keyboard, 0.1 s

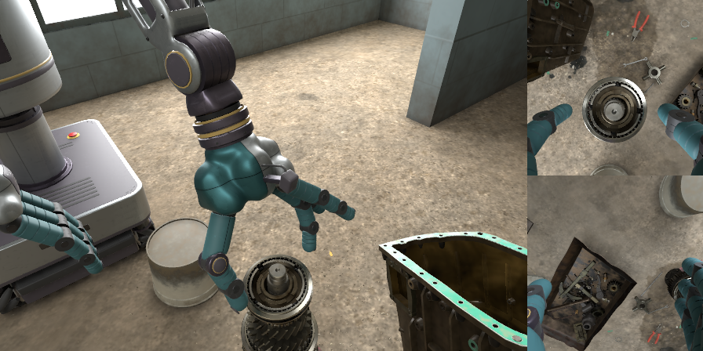R -435 484 360, 0 100 0, 82 0 57, 202, tips 0 -119 232, 37 116 235, 0 116 235, -37 116 235. L -2 493 387, 27 92 -28, -73 0 -68, 139, tips 0 85 232, 37 -164 207, 0 -83 235, -37 -164 207. Camera 1004, -3 61 79, 100 4 0

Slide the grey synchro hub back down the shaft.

L> f4
